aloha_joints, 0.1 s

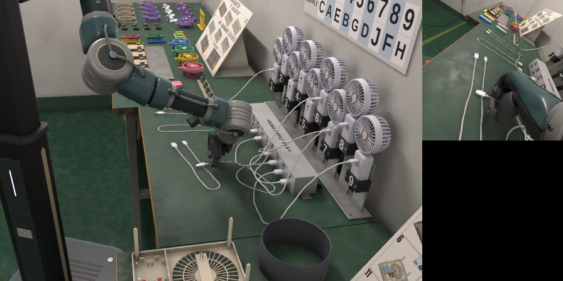R joints -43 20 56 71 88 -76 -96, 40 -502 815, -5 13 -99, 94 33 0, 7, tips 17 32 106, 18 63 108, 6 43 74, -10 40 66, -21 39 59. Torso joints 878. Base. Camera -937 -695 1470, 85 17 -51, 22 -97 4
[-0.747, 0.355, 0.985, 1.241, 1.543, -1.333, -1.673, 0.07, 0.017, 0.032, 0.106, 0.018, 0.063, 0.108, 0.006, 0.043, 0.074, -0.010, 0.040, 0.066, -0.021, 0.039, 0.059, 0.878, 0.000, 0.000, 0.000]

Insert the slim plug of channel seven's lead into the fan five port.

[-0.753, 0.323, 0.992, 1.271, 1.536, -1.304, -1.684, 0.07, 0.018, 0.031, 0.107, 0.018, 0.063, 0.108, 0.006, 0.043, 0.074, -0.010, 0.040, 0.066, -0.021, 0.039, 0.059, 0.878, 0.000, 0.000, 0.000]
